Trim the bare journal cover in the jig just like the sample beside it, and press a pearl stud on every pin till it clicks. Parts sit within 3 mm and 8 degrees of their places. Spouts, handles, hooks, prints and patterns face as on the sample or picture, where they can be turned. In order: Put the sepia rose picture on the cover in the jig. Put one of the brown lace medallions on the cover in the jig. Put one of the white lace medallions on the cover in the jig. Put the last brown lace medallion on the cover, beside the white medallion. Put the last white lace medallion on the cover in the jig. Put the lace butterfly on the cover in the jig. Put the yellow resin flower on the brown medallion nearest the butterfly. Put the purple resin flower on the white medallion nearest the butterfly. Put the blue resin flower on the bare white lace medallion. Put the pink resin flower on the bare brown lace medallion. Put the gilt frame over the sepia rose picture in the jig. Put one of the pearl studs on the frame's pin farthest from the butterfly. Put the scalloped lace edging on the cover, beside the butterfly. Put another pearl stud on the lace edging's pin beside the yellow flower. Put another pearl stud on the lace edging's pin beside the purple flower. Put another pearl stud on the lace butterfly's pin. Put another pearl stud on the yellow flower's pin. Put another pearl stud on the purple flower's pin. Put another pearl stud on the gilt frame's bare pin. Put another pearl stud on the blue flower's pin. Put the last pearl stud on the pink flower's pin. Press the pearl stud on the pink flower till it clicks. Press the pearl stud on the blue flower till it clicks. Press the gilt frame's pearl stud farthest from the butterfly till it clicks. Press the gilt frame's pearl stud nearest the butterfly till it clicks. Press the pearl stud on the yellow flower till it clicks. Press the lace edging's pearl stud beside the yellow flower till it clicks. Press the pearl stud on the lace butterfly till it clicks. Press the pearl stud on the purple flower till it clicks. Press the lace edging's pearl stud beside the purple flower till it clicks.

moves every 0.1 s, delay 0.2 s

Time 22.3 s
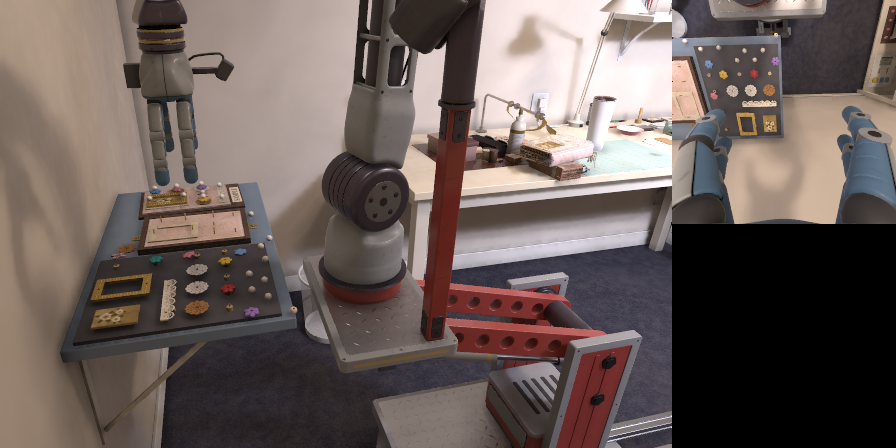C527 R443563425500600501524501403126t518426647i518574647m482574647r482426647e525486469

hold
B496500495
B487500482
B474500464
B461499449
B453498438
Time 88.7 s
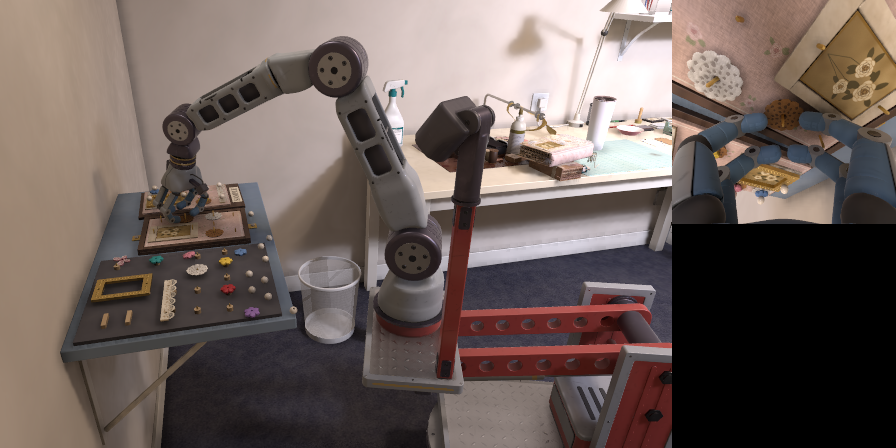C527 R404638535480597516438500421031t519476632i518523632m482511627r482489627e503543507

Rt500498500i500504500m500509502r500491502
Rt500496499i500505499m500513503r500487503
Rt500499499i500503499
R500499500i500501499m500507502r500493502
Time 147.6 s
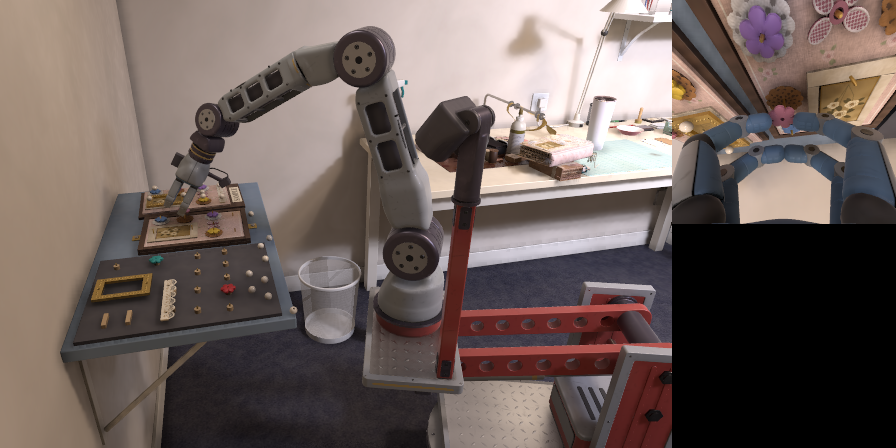C527 R403632532451587498506500400020t518481631i518517631m482506627r482493627e516539508

R499503500504504490500
R499504500502502495500
R500504500
R500505500
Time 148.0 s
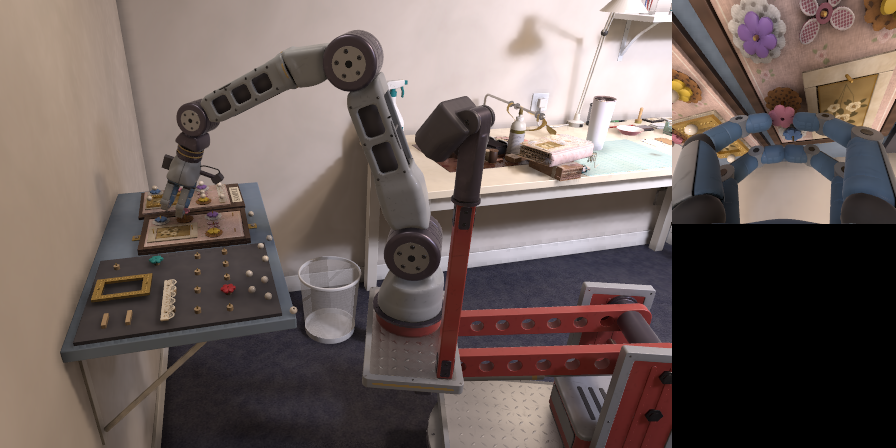C527 R403633532466594506499506400020t518481631i518517631m482506627r482493627e510541507

R500506500
R500506500
R500505500
R500505500
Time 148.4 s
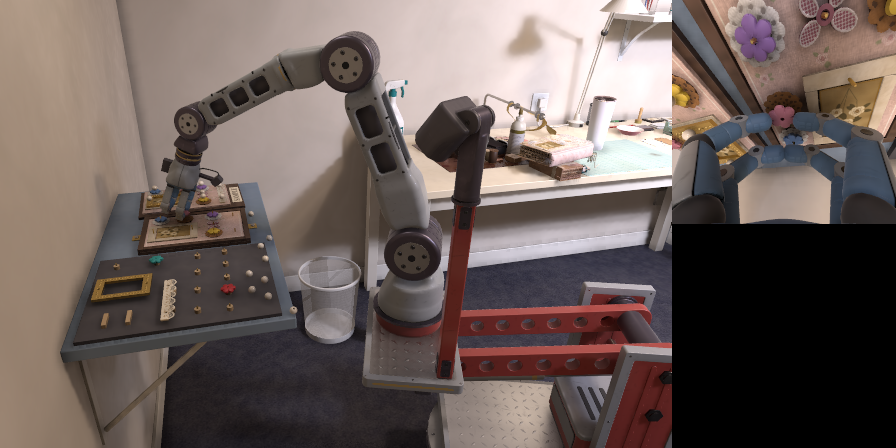C527 R403635532467594506499506400020t518481631i518517631m482506627r482493627e509541507

R500506500
R500506500
R500504500
R500500500
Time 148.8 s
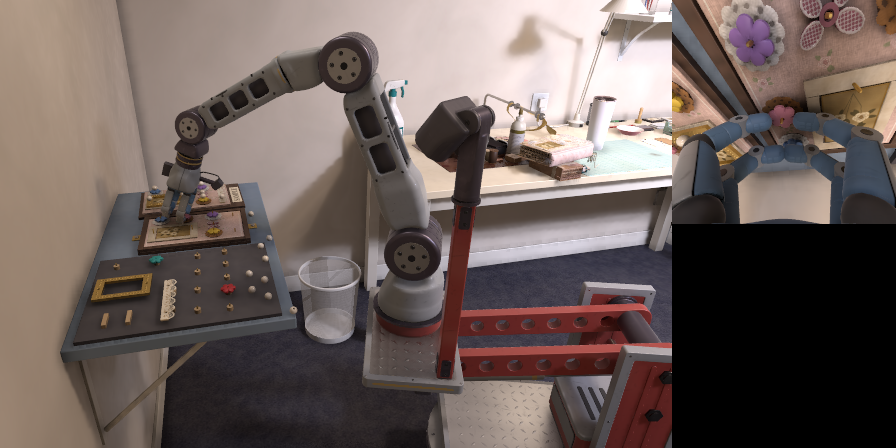C527 R403638532467594506499506400020t518481631i518517631m482506627r482493627e508541507

hold
hold
hold
hold
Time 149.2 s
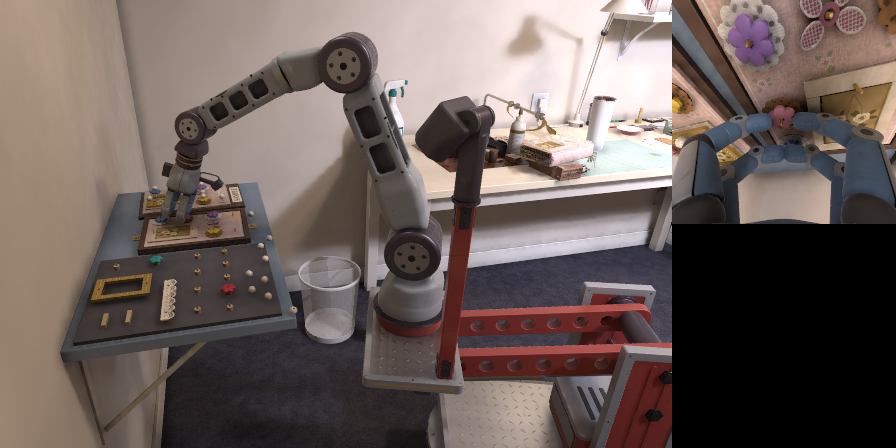C527 R402638532467594506499506400020t518481631i518517631m482506627r482493627e508542507

hold
R500500500t500507496i500491497
Rt500503499i500496499m500499500r500501500
R500499500t500499500i500499500m500501500r500499500
Ri500501500
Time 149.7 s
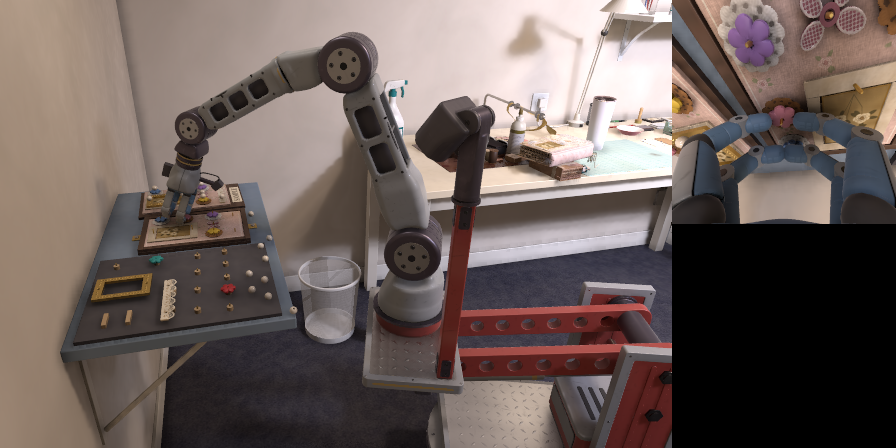C527 R403638532467594506499506400020t518481631i518517631m482506627r482493627e508542507

R500500500m500501500r500499500
Rt500499500i500502500m500501500r500499500
Rt500497500i500503500m500503500r500497500
Rt500494500i500506500m500508501r500492501
R500499500t500493500i500508500m500515502r500486502
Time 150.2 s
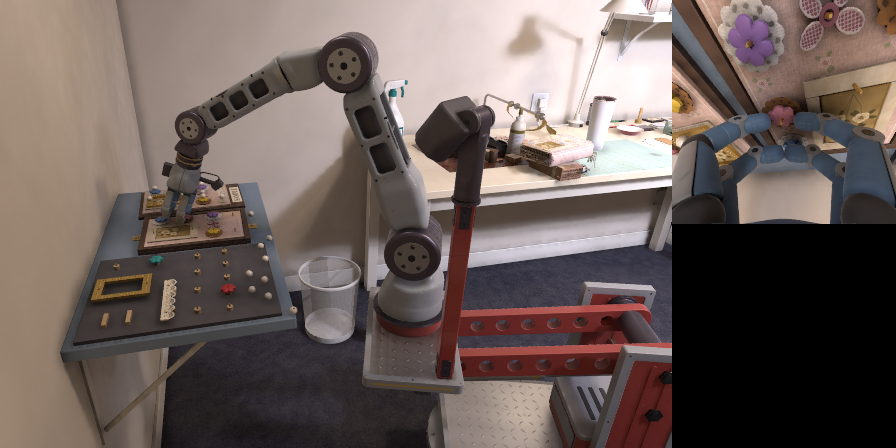C527 R403638532467594506499506400023t518479631i518518631m482508627r482492627e508541507

R500497500t500497500i500507500r500487503
R500490500t500501500m500510502r500491502
R500485500i500501499r500495501
R500488500i500499500
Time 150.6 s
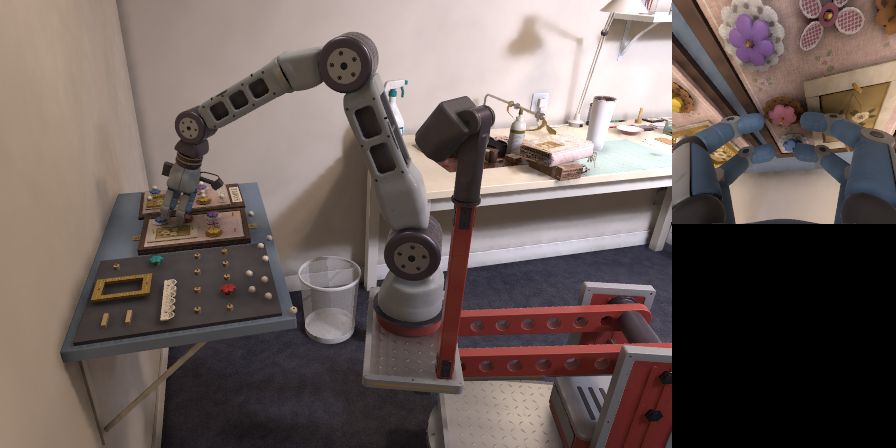C527 R403637532467594506499506400037t518473631i518525631m482520629r482480629e508541507

Ri500498500
hold
hold
R499496495500500499500t500504500i500497500m500497501r500503501
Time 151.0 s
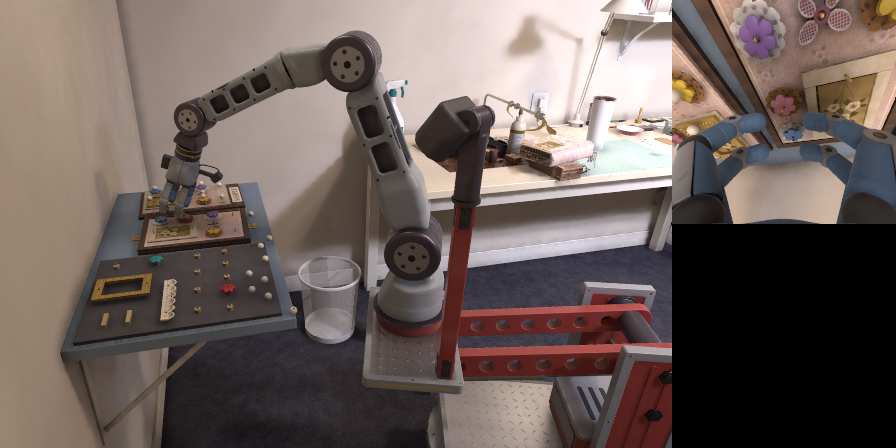C527 R403633532467594506499506400035t518475631i518526631m482525630r482475630e510541507

R499492489500499498500t500505500i500495500m500495500r500505500
R499492478499498497500i500495500m500495500r500505500
R499495468499497496500t500503500i500495500m500495500r500505500
R498498456499496495500t500502500i500495500m500495500r500505500
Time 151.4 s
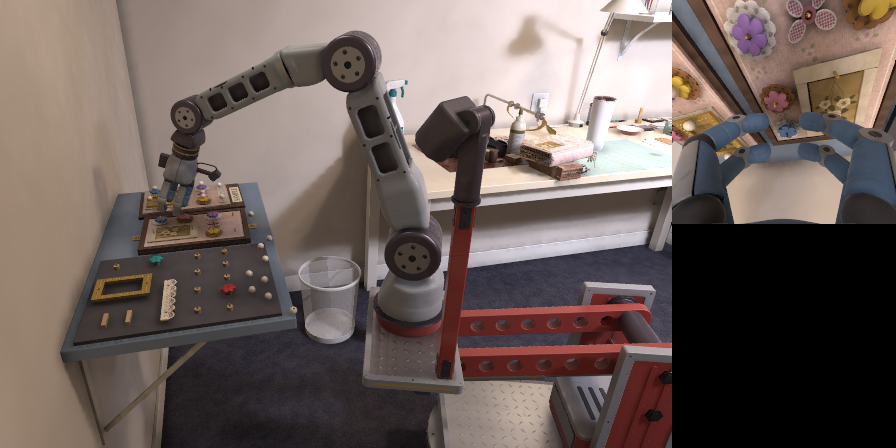C527 R402631529468595506500506400027t518479631i518522631m482521631r482478631e510541506

R497500448499496494500t500502500
R497500444499496494500t500503500
R497500444499496494500t500500499i500497499m500497499r500503499
R497500444499495494500t500503498i500494497m500494497r500506497
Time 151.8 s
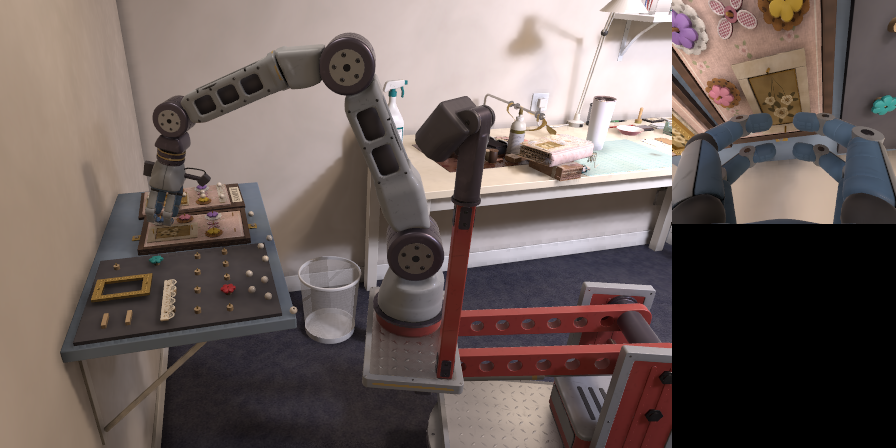C527 R401630509475597503506505400019t518482631i518517631m482516631r482483631e508541502

R497501444499495493500t500499500i500499500m500500499r500501500
R497500444499496493500t500501501i500502501m500502501r500498501
R497500444499496494500
R498500444499495494500t500501500
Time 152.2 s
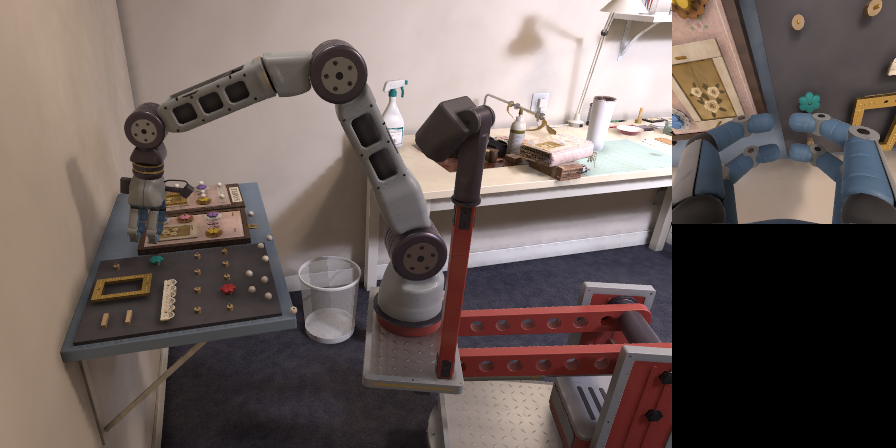C527 R400630485484599501512503401015t518483630i518513630m482513629r482487629e502544495

R498500445500495494500
R497501447500496494500
R497501451500496494500
R498505461499496495500
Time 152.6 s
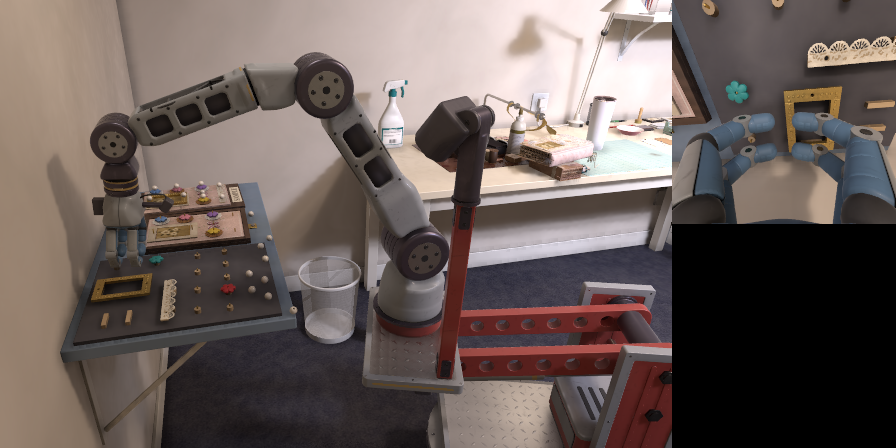C527 R399630462493600501519502402016t518484631i518516631m482516631r482484630e494549486

R499509472499497497500
R499509486
R499507495500500499500
R500504500
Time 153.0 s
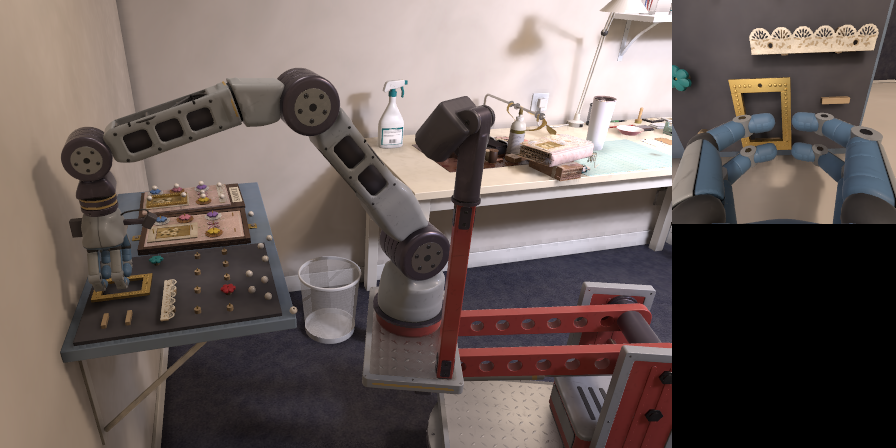C527 R398633447499600500523500403016t518484631i518516631m482516631r482484630e487554478

hold
hold
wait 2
R502505502500499500500
R505510503
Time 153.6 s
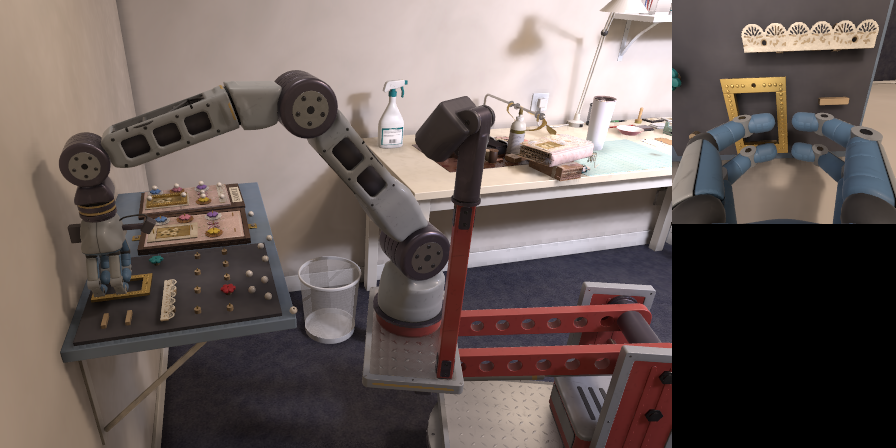C527 R398634446500600500523500403016t518484631i518516631m482516631r482484630e486555477

R504511503
R502508501
R500506500
R500505500
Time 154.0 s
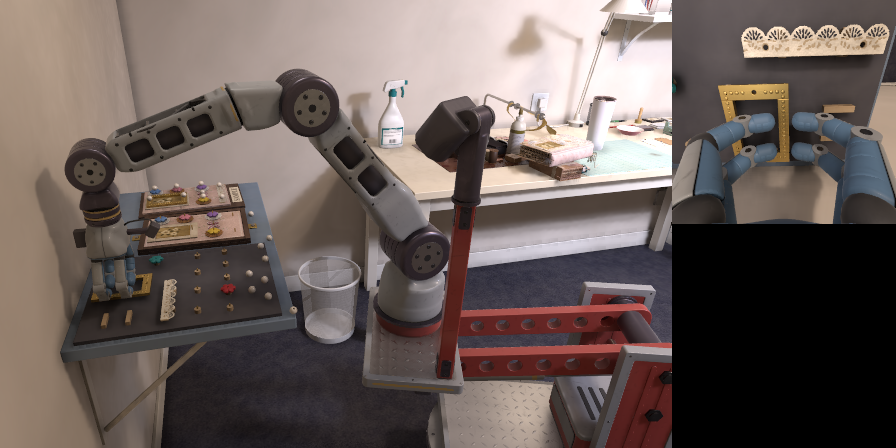C527 R399637447500600500524500403016t518484631i518516631m482516631r482484630e487555477

R500504500
R500502500
hold
hold
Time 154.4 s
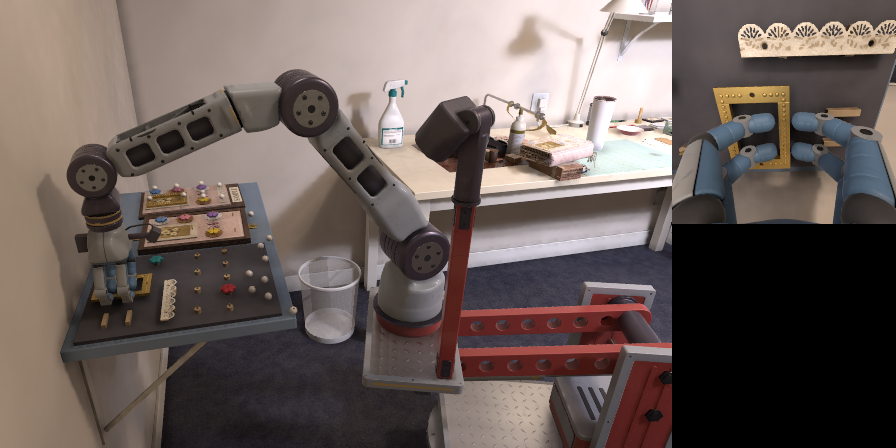C527 R399639447500600500524500403016t518484631i518516631m482516631r482484630e487555477

R500501500t500502500i500498500m500498500r500502500
R500502500t500506500i500495500m500495500r500505500
hold
Rt500504500i500495500m500495500r500505500
Rt500499500i500499500m500499500r500501500
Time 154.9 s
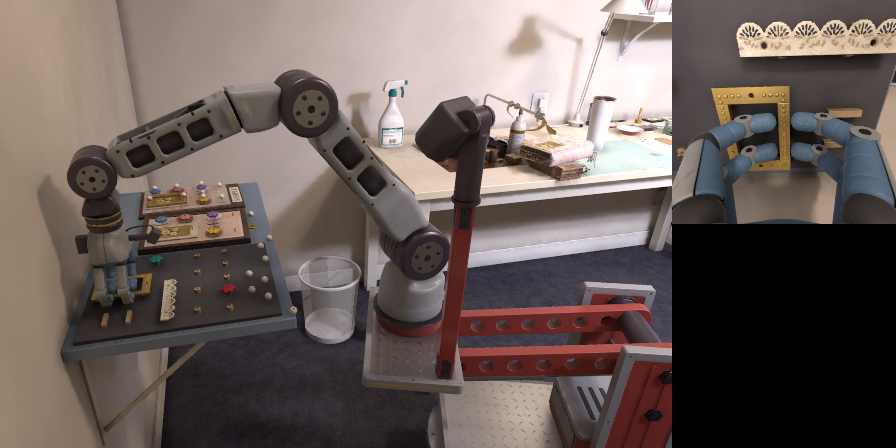C527 R399640447500600500524500403012t518486631i518514631m482514631r482486631e486555477

Rt500502498i500494497m500494497r500505497
Ri500494496m500494496r500505496
Rt500504498i500493496m500492496r500507496
R500497500t500505498i500492496r500508496
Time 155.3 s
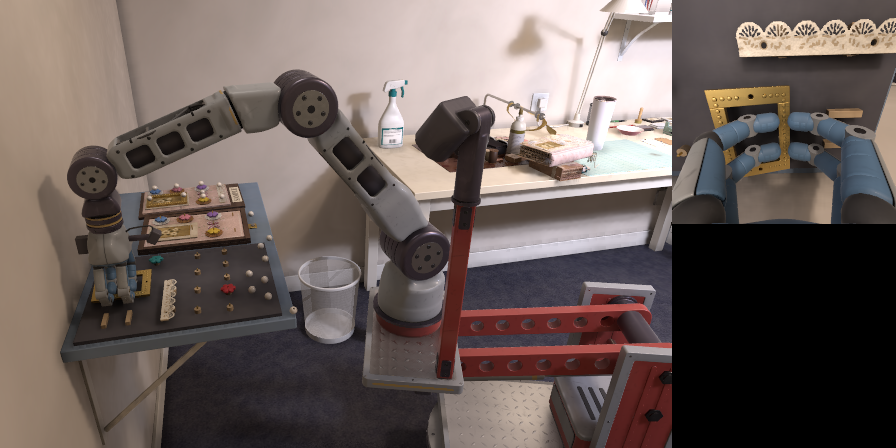C527 R399640447500600500524500403007t518488630i518511631m482511631r482489631e486555477

R500494500t500505497i500491495m500491495r500509495
R500491500t500506497m500490495r500510495
R500490501t500506496i500490494m500489494r500511494
R501486506t500507496i500489494r500512494
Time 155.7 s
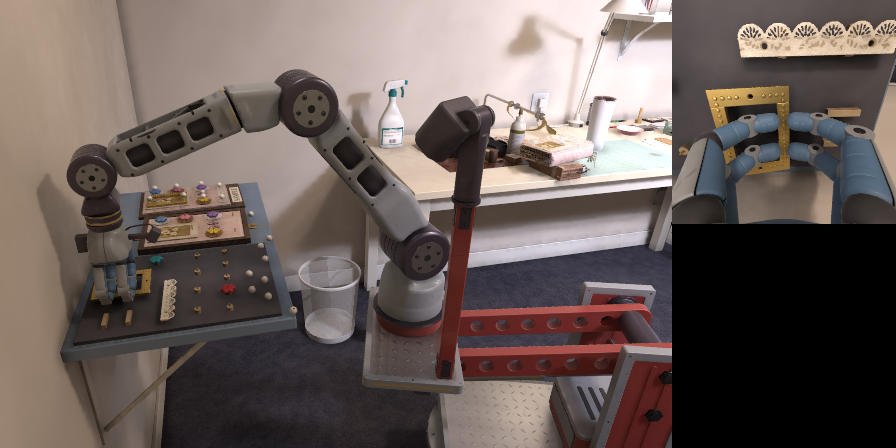C527 R399639447500600500524500403007t518489630i518511631m482511631r482488631e487555477

R502483514i500488493m500488493r500513493
R503486528t500508495i500487492m500487492r500513492
R504494540
R505499548t500509494i500486491m500485491r500515491
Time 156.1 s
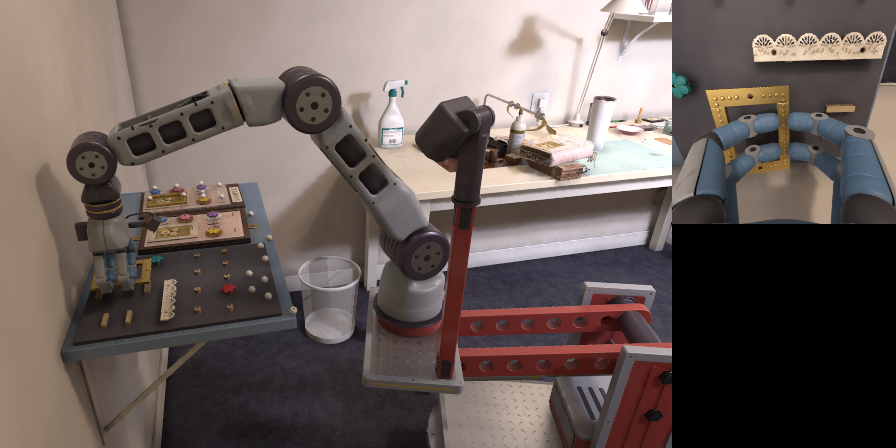C527 R400633450500600500524500403007t518489631i518511631m482511631r482489631e488553479

R506500549
R506500550t500510494i500484490m500484490r500516490
R506500550
R505500550t500510493m500483489r500517489
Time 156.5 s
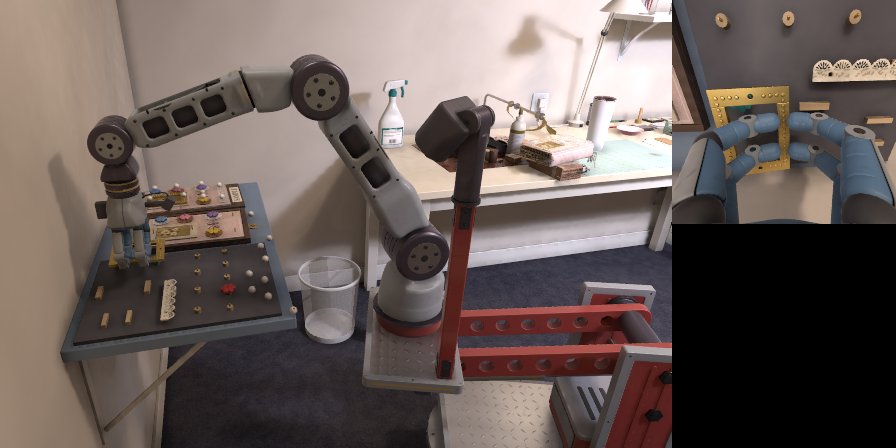C527 R402632469500600500524500403007t518489630i518511631m482511631r482489631e493549487

R505500550
R505500548
R505501544
R504504535
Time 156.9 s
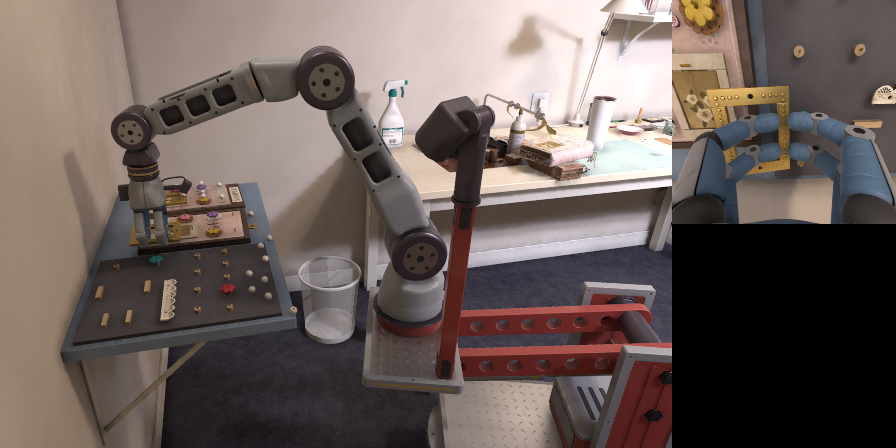C527 R405632490500600500524500403007t518489631i518511631m482511631r482489631e497546495

R503506526
R502507514
R501506506
hold
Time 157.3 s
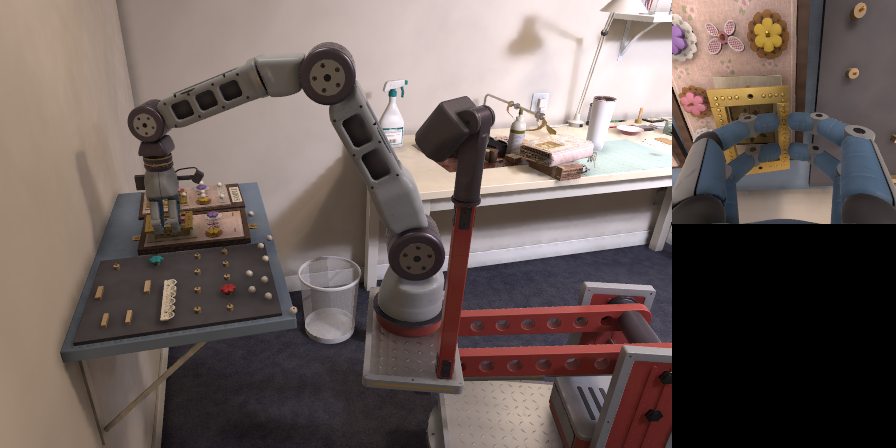C527 R407633505500600500524500403007t518489631i518511631m482511631r482489631e498546501

hold
hold
R500500500
hold
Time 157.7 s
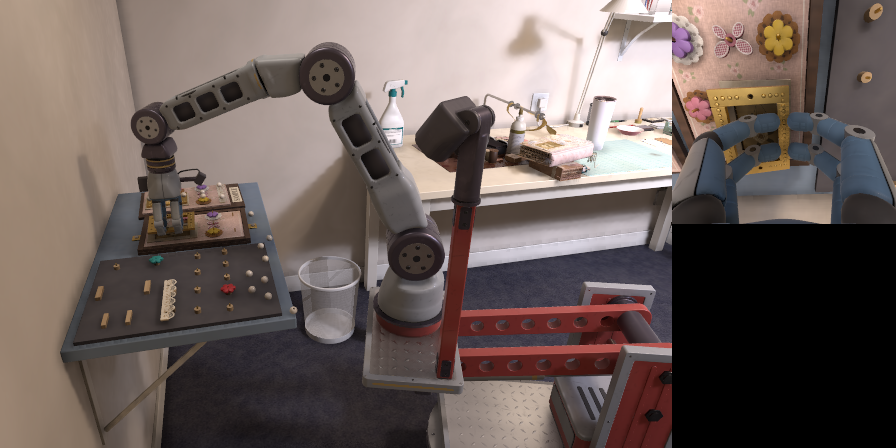C527 R407635507500600500524500403007t518489631i518511631m482511631r482489631e498546501

hold
R500500500496501499500
R499500501490501497500
R499501502489501497500
R499502502493500499500
R500502501
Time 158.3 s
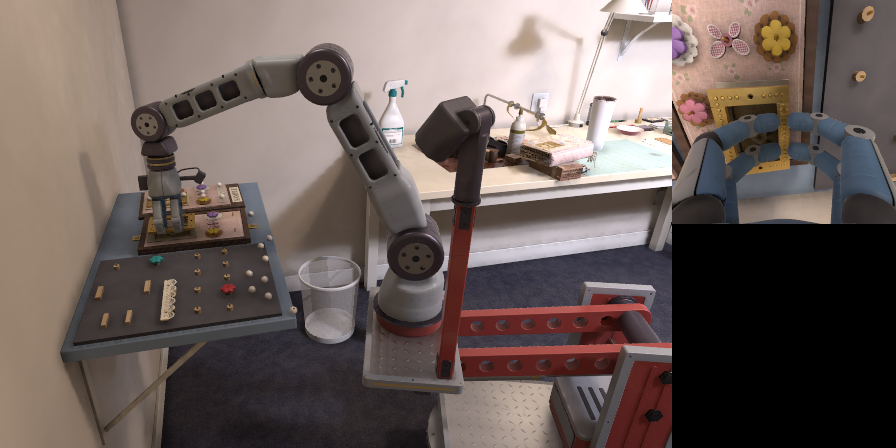C527 R407635507503600491523491403007t518489631i518511631m482511631r482489631e497546503

R500504500
R500505500
R500505500
R500504500
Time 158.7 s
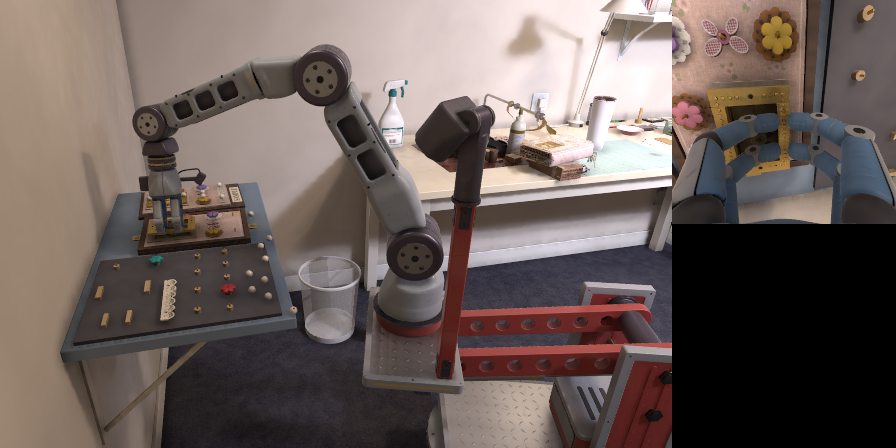C527 R407636507503599487523487404007t518489631i518511631m482511631r482489631e495547504

R500505500
R500505500
R500505500
R500503500
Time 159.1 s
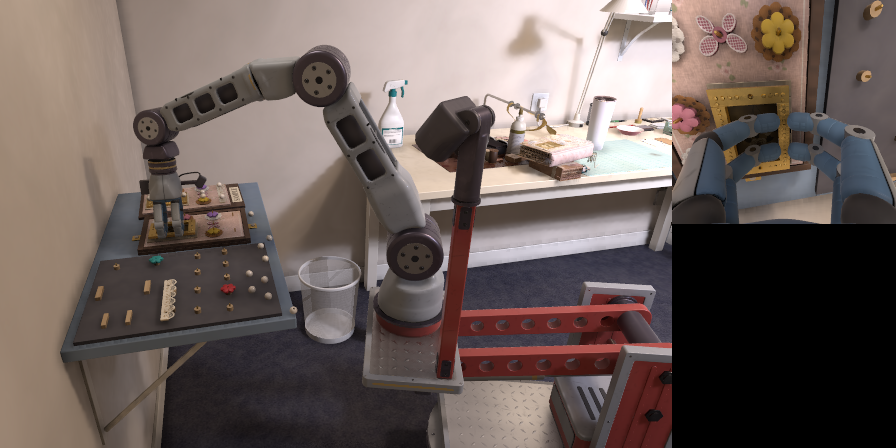C527 R407638507503599487523487404007t518489631i518511631m482511631r482489631e495547504

R500502500
R500500500
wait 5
Rt500506497i500490495m500490495r500510495
R500499500t500501500i500499500m500499500r500501500
Rt500499500i500501500m500501500r500499500
hold
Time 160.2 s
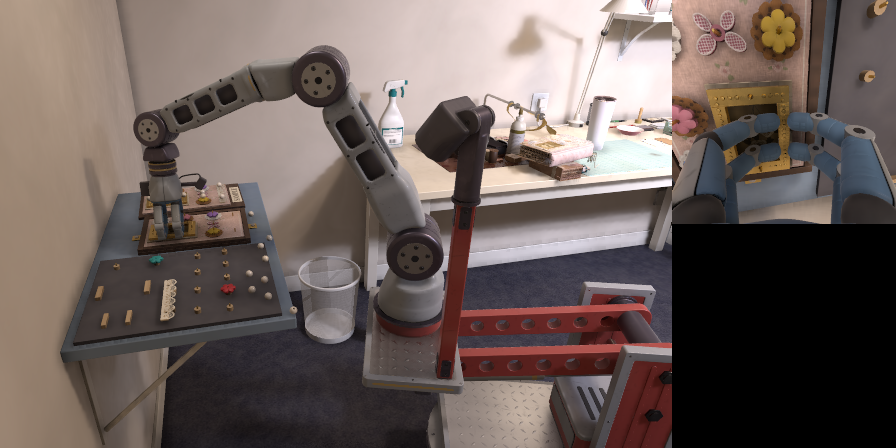C527 R407639507503599487523487404007t518489631i518511631m482511631r482489631e495548504

Rt500498500i500502500m500502500r500498500
Rt500497500i500503500m500504500r500497500
Rm500503500
hold
R500499500
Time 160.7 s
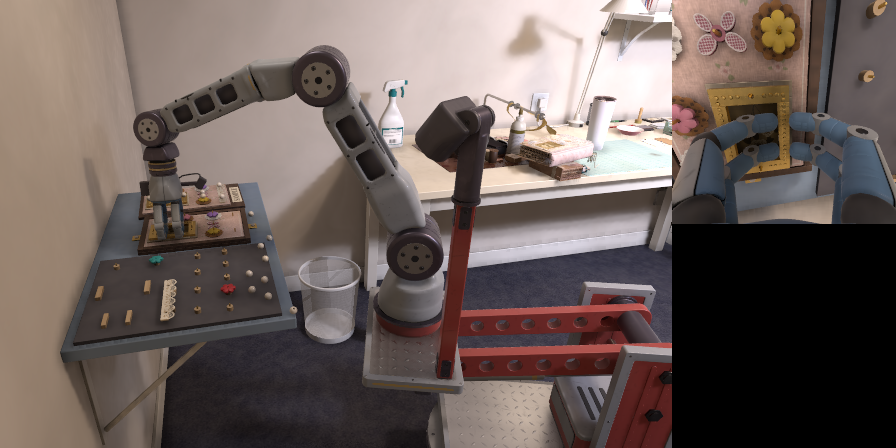C527 R407639507503599487523487404012t518486631i518514631m482514631r482486631e495548504

R500497500
R500492500
R501486501
R505480506500501502500
R512479513500502506500
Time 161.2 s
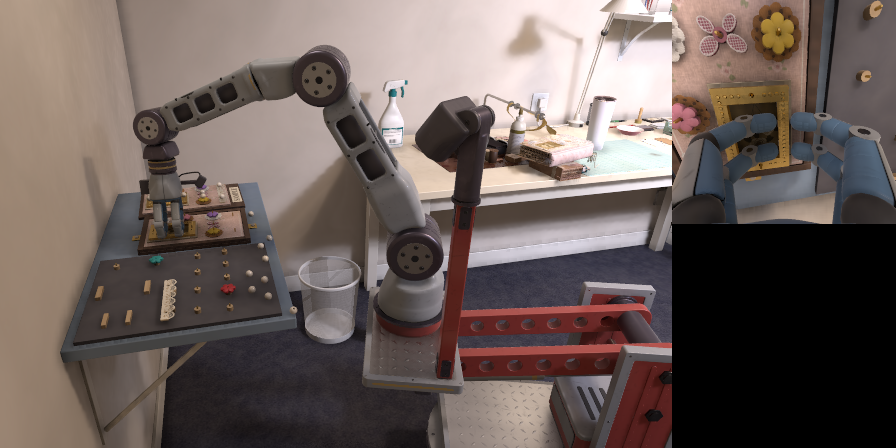C527 R407637507503599487523487404013t518485631i518515631m482515631r482485631e495547504

R523486525500504510500
R533494535501505513500
R538498541501506515500
R539499541501506515500
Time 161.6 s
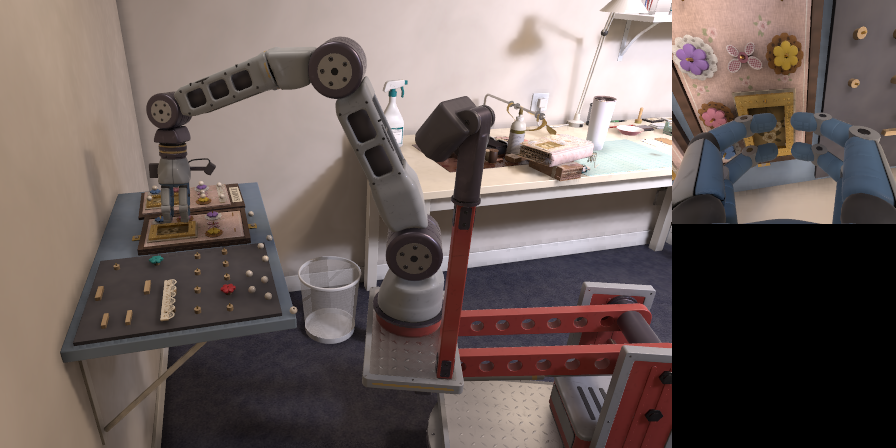C527 R412630513495599488521489403013t518485631i518515631m482515631r482485631e505542505

R539500541501506515500
R538501541502506514500
R536502539503505514500
R532505535503505513500
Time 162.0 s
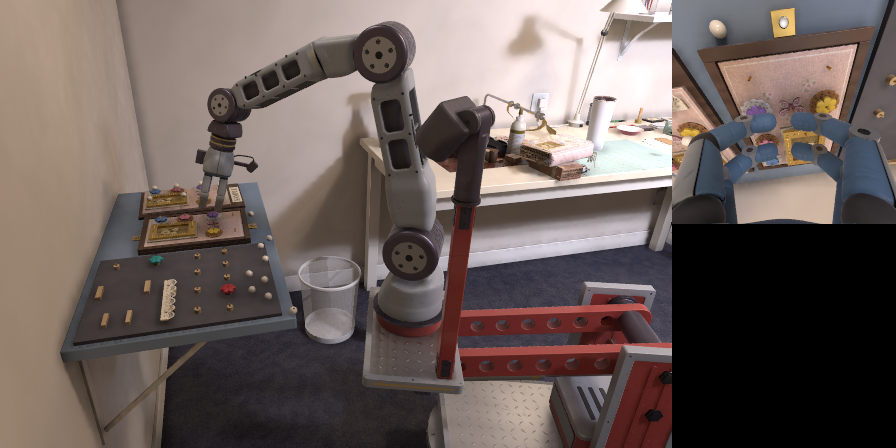C527 R428629530472595490515494401013t518485631i518515631m482515631r482485631e528536505

R523512524502504509500
R512519513501502505500
R504517505501501502500
R501510501
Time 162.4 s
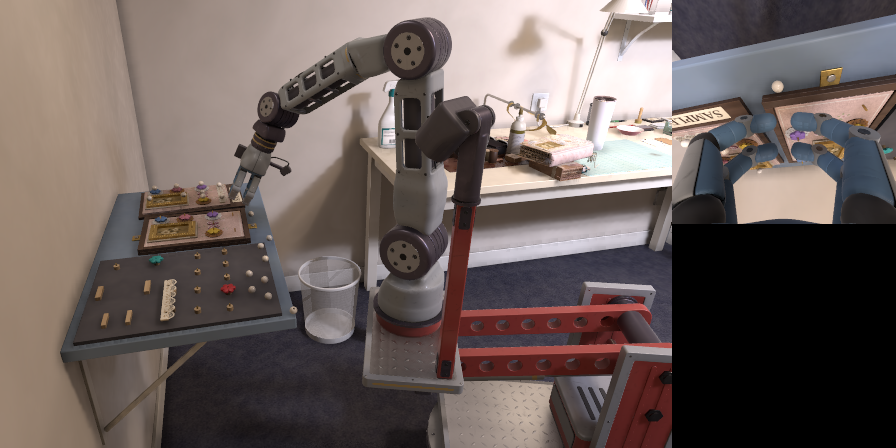C527 R441632544455589495509499400014t518485631i518515631m482515631r482485631e541534502

hold
R499501500
hold
hold
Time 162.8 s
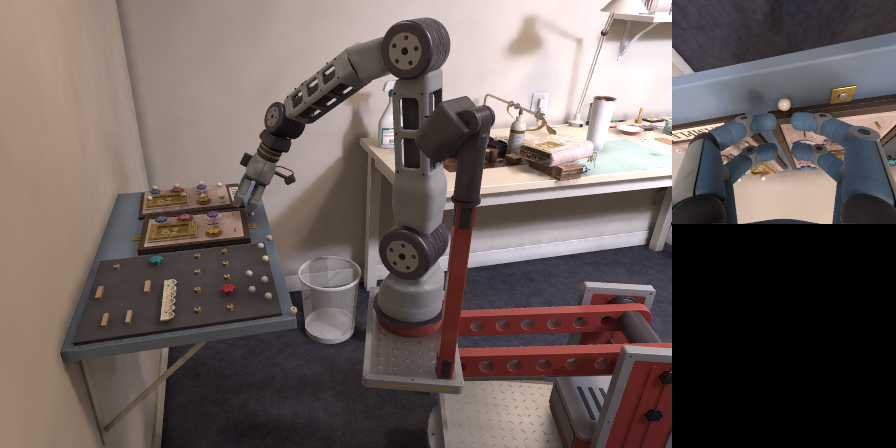C527 R442637545453588496508500400014t518485631i518515631m482515631r482485631e540534502

hold
R501505499t500498500i500502500m500501500r500498500
R501510499
R501510499m500501499
R501508500
